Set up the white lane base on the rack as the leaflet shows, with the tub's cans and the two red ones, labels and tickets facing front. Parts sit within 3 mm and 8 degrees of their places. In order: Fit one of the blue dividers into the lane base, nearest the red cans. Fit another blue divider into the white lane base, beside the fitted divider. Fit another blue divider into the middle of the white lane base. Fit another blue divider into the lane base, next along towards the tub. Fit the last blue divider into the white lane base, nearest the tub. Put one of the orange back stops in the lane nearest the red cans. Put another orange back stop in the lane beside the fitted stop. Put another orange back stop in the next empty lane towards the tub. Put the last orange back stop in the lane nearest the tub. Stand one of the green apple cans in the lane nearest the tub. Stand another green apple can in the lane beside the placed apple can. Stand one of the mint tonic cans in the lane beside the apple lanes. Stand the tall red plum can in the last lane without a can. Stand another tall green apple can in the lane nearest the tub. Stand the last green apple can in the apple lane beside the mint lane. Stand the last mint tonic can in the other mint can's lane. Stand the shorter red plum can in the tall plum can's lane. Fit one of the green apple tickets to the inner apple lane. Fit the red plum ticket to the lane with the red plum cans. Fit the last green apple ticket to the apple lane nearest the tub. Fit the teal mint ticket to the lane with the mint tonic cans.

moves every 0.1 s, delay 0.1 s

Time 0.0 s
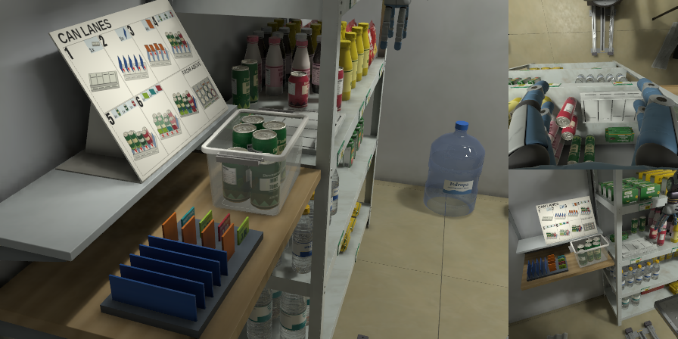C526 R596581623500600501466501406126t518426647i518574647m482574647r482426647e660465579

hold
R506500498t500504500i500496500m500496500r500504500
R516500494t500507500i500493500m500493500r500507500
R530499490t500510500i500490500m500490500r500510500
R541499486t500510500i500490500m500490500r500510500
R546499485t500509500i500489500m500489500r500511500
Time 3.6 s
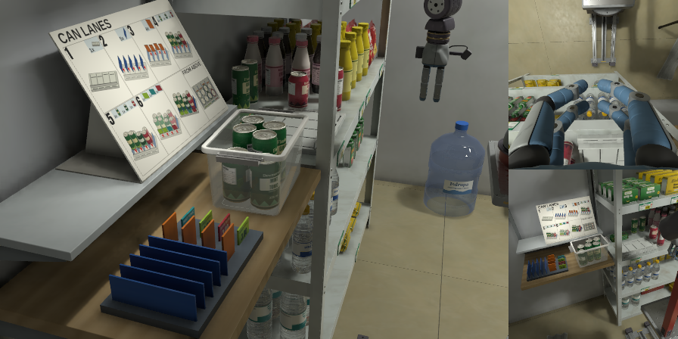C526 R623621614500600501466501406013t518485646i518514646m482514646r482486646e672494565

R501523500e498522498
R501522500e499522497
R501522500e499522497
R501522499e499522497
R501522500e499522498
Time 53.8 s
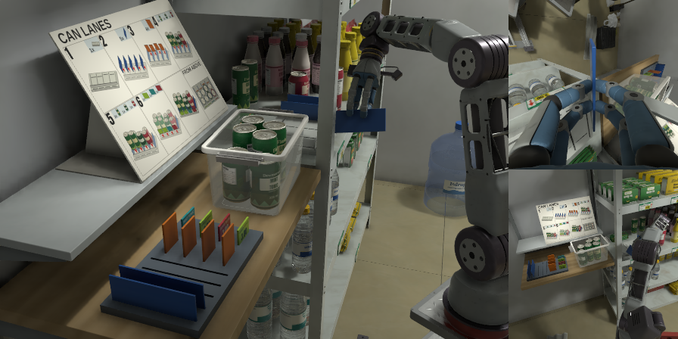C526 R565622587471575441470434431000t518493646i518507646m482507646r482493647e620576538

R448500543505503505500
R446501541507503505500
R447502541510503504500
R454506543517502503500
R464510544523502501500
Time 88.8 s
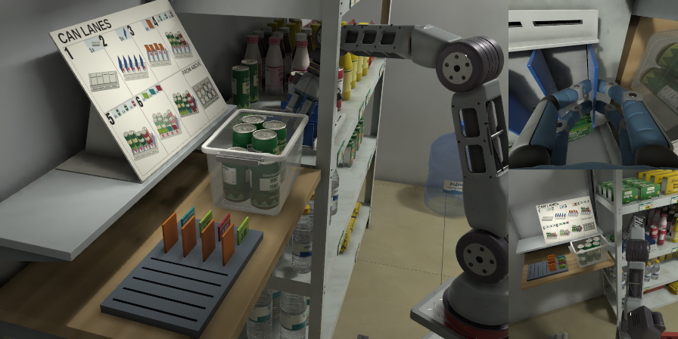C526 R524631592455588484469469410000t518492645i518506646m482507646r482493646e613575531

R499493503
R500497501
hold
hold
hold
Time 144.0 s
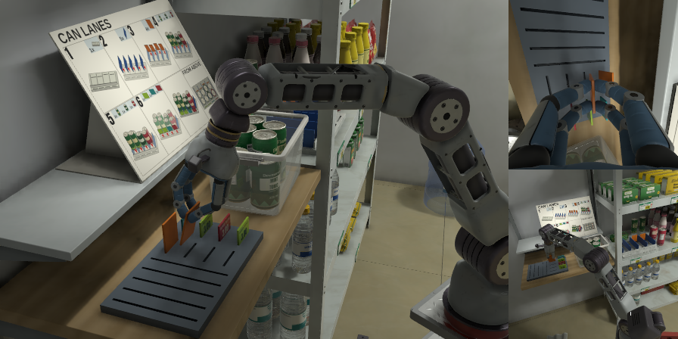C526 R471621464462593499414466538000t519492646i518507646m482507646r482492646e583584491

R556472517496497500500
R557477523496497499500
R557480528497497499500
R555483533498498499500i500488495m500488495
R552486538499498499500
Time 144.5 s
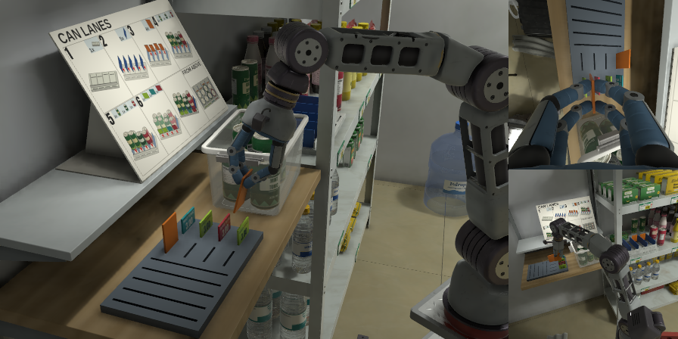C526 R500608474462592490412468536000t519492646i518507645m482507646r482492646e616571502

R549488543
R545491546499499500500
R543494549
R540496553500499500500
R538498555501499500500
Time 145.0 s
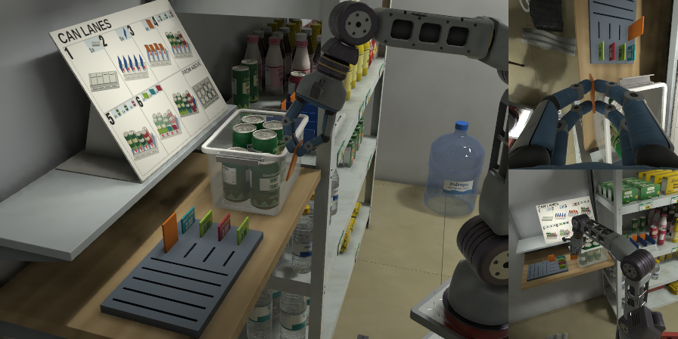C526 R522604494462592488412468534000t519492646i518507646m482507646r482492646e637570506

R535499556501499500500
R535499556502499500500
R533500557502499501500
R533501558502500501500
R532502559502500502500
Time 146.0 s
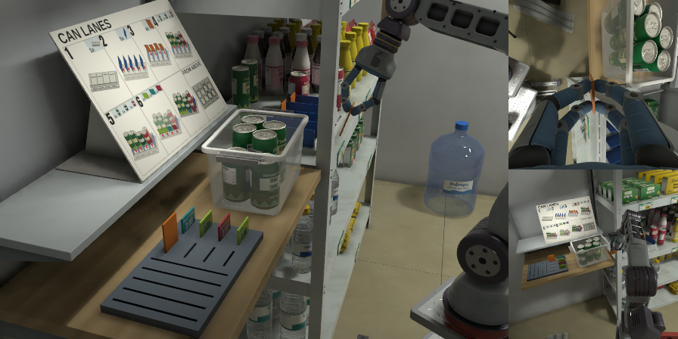C526 R558605553455589493414459531000t519492646i518507646m482507646r482492646e648572489

R514511563509503510500
R505512564510504511500
R492514563511504513500
R481516561511505515500
R471518557511505516500
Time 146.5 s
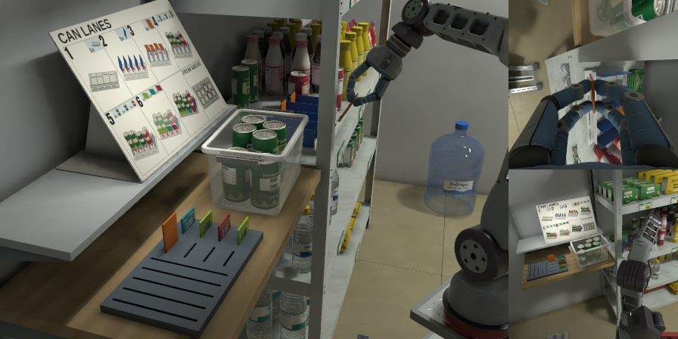C526 R561610584438578509426439527000t519492646i518507646m482507646r482492646e639570495

R466520552510505515500
R464522544508504511500
R463523535505504506500
R463519524501502497500
R463514516497501488500
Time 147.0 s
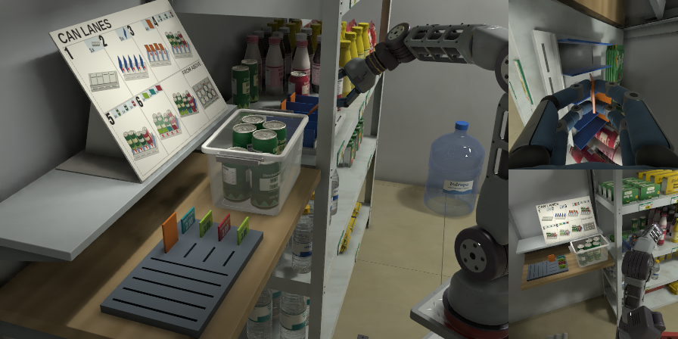C526 R547619605427564522439424522000t519492646i518507646m482507646r482492646e633570507

R464510513495500482500
R465511513494501481500
R468511513494501483500
R473510512495500486500
R483506508497500491500
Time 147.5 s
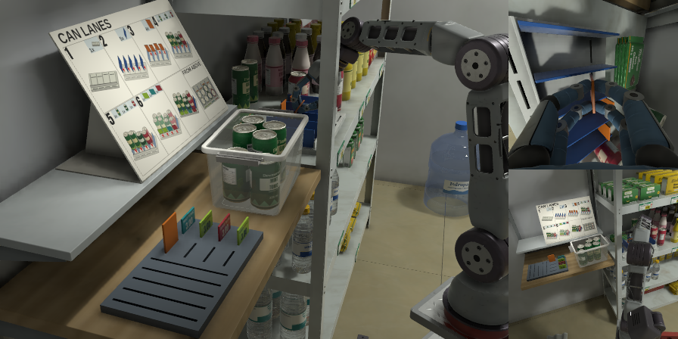C526 R530625613447583517422444529000t519492646i518507646m482507646r482492646e619573526

hold
hold
Ri500489495r500516492
hold
R500501500
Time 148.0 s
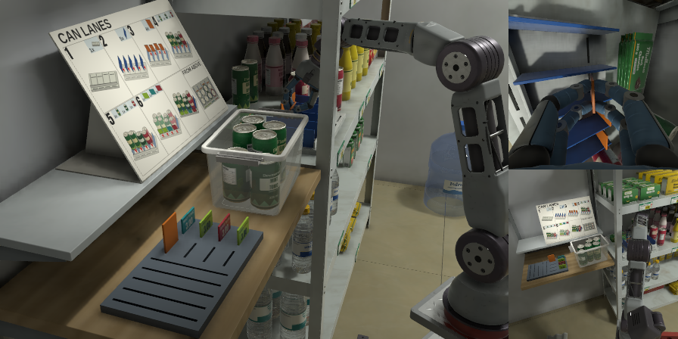C526 R526627615453587514418451530000t519492646i518507646m482507646r482492646e613575532

R500503500500499500500
R500505501
R500505501
R500505500
R500505499
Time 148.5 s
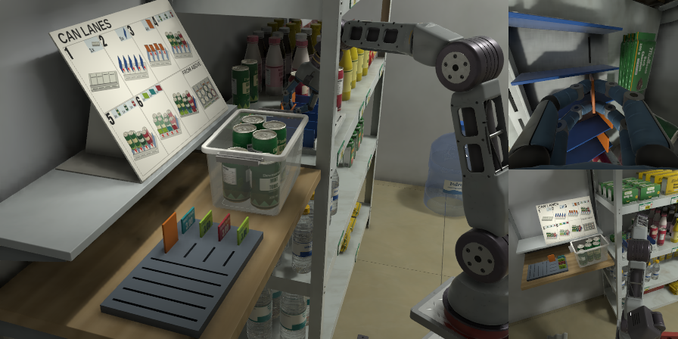C526 R526629615453587514418451530000t519492646i518507646m482507646r482492646e613575532

R499504499
R498502499
R497501499
R496501499500500501500
R494500499500500500500
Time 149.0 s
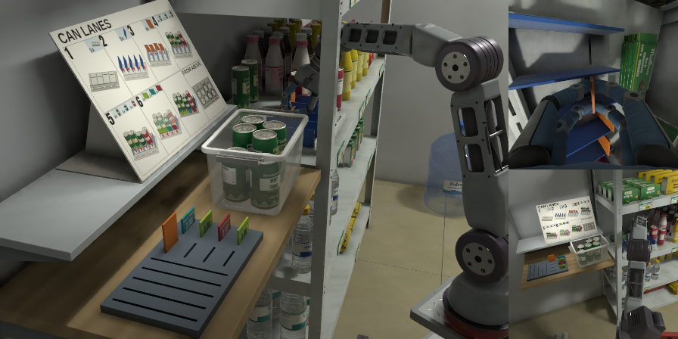C526 R525630614453587514418451530000t519492646i518507645m482507646r482492646e613575532

R492499500499501498500
R490499502498501497500
R490500503
R492502503498500502500
R495503504496500505500
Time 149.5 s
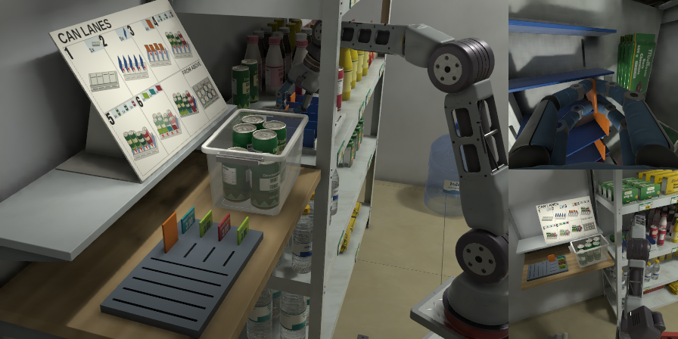C526 R521630615455588512417453531000t519492646i518508646m482508646r482493646e609577535

R498504506495500507500
R498504506495500507500
R498504505497501507500
R497506504499501506500
R497505502501501505500i500485493m500485493r500515493
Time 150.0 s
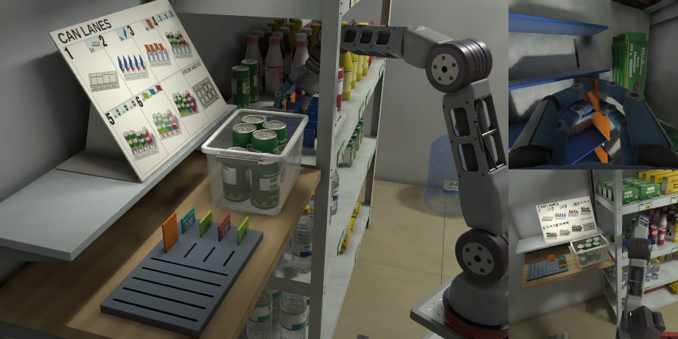C526 R520631617446584507423448535001t519493645i518509647m482509647r482492646e610578537

hold
R498502501
hold
hold
R499501500
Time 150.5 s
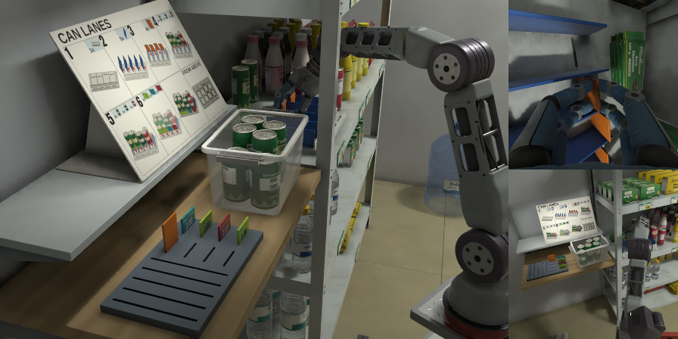C526 R520632618444583508424445536001t519493645i518510647m482510647r482492645e611577537

R500501500t500505498i500488495m500488495r500511496
Rt500502500i500496499m500496499r500504499
Rt500499500i500501500m500501500r500499500
hold
Ri500500499m500501499r500498500
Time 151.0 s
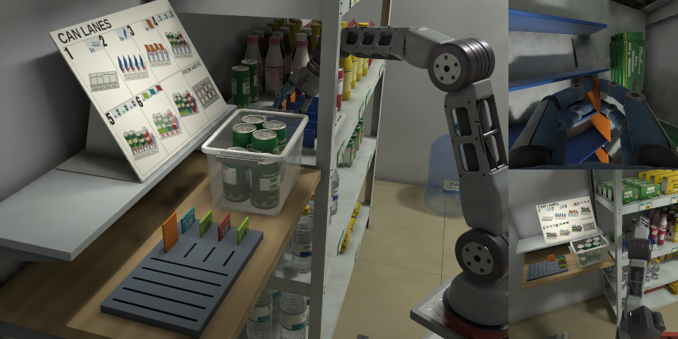C526 R520632618444582508425445535004t519492645i518512648m482512648r482492645e611577537

Rt500498500i500500499
Rt500496500i500502499m500502499r500496500
Rt500495500i500503499m500503499r500496500
Ri500503500m500503500r500497500
Rt500498501m500503500
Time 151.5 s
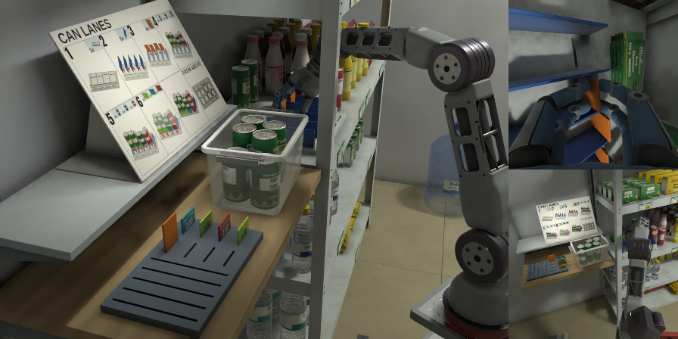C526 R520632618444582509425445535011t519488645i518515647m482514647r482488645e611577537

R500498500t500499501m500501500r500499501
R500491501t500499501r500499501
R502483501t500499501i500499500r500498501
R511481496499500502500
R522484487499500504500
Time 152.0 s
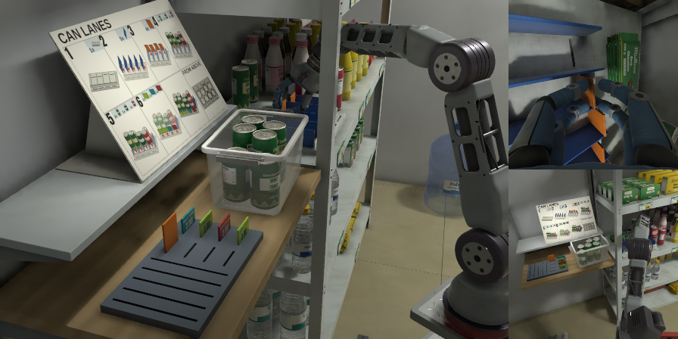C526 R520628618444582509425444535013t519486646i518515647m482515647r482486646e611577537

R535487475498500505500t500499500m500499500
R543490464497499504500
R549491459496498502500
R549491457496498499500
R547489456496498497500
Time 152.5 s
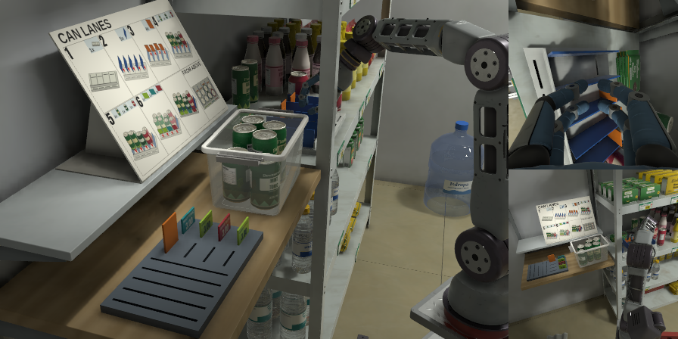C526 R539622602438578504428441537013t519485646i518514647m482515647r482485646e625571521

R545487454496498495500
R541484452496497494500
R536482449496497492500
R526481445495497491500
R515481440495497491500
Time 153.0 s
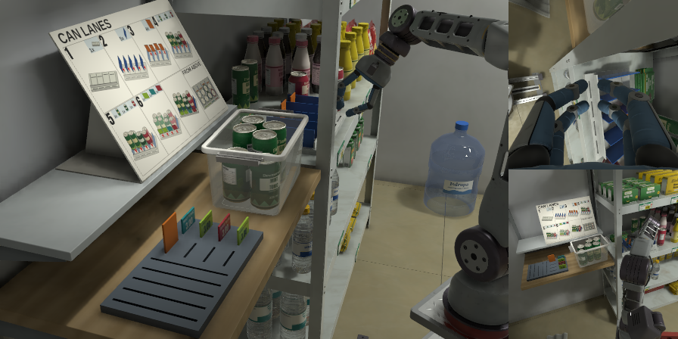C526 R561614575446584496421451538013t519485646i518514647m482514647r482485646e640570495

R501482438495496492500
R489483438495496493500
R477484441496496494500
R469485444498497495500
R461488447
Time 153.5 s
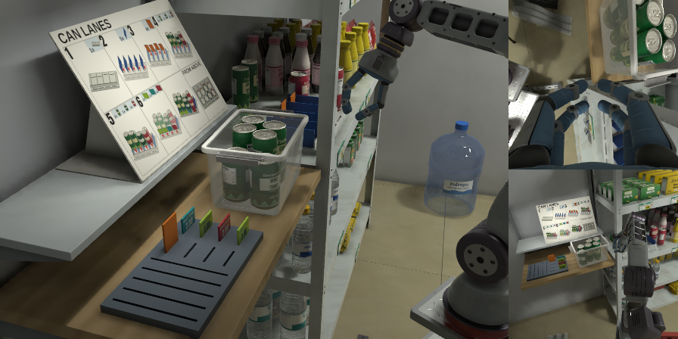C526 R555606545456589489414463536013t519485646i518514647m482514647r482485646e650572491

R456490449499499498500
R453492452500500499500
R451493454
R449493455501500502500
R447494456501500502500
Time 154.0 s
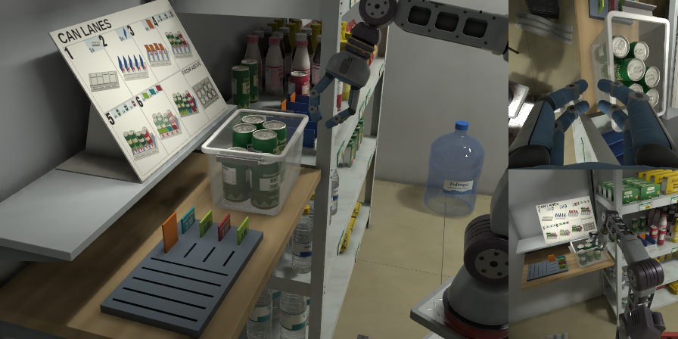C526 R532602521458590490414464535013t519485646i518514647m482514647r482485646e645570502

R447495456502501502500
R447496457502502502500
R448497456502502503500
R448499456502501503500
R448503456502501503500
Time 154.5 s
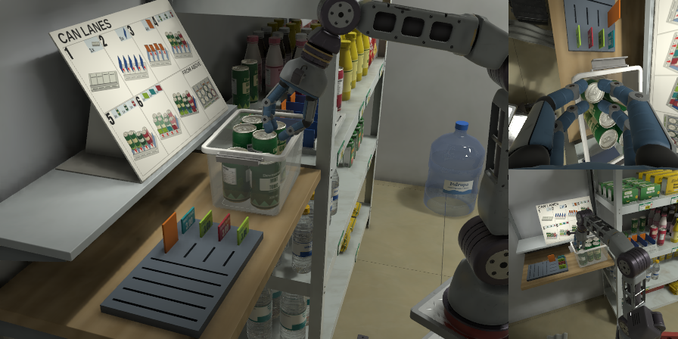C526 R508600502455589494416460536013t519485646i518514647m482514647r482485646e629570506

R449507458502502503500
R449514460502502503500
R449520463503502503500
R449526465503502503500
R451530468503502503500
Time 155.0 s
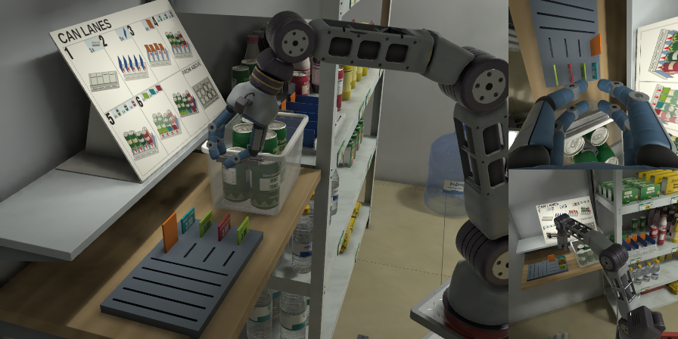C526 R482606483452588500418455537013t519485646i518514647m482514647r482485646e604574500

R453534471503502503500
R457536473503502503500
R465531479503502503500
R476524486502502502500
R488512493
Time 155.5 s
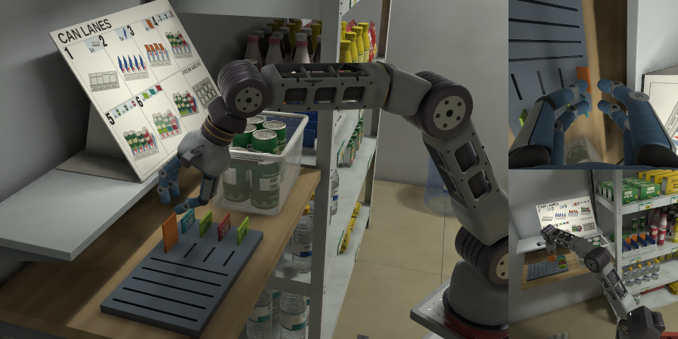C526 R461622470449586507422450537013t519485646i518514647m482514647r482485646e583584491

R495505497
hold
hold
hold
R500504500
R500509499
